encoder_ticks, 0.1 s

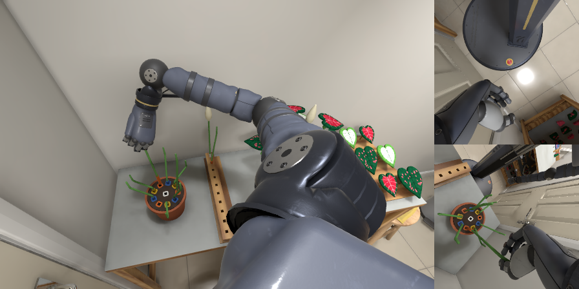R joints 39 54 -31 99 90 -87 -119, 529 -281 1163, 59 14 -80, -63 70 -34, 0, tips 13 27 123, 20 45 117, 5 37 96, -9 33 67, -20 34 63. L joints -7 9 -94 12 36 -13 16, -96 308 594, -61 52 -59, -40 44 80, 21, tips 15 -29 124, 21 -64 125, 4 -65 125, -12 -65 122, -28 -67 109. Torso joints 927. Base. Head -56 49. Camera 94 -65 1636, 37 -55 -75, -83 -56 0
2492,2661,1701,3169,3077,1060,695,0,13,27,123,20,45,117,5,37,96,-9,33,67,-20,34,63,1973,2154,974,2185,2453,1895,2230,21,15,-29,124,21,-64,125,4,-65,125,-12,-65,122,-28,-67,109,927,0,0,2048,1411,2601

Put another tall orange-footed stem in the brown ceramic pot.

2488,2659,1701,3160,3083,1060,671,0,13,32,122,20,44,116,5,36,96,-10,33,67,-19,34,63,1973,2154,974,2185,2453,1895,2230,21,15,-29,125,21,-64,125,4,-65,126,-12,-65,122,-28,-67,109,927,0,0,2048,1411,2601
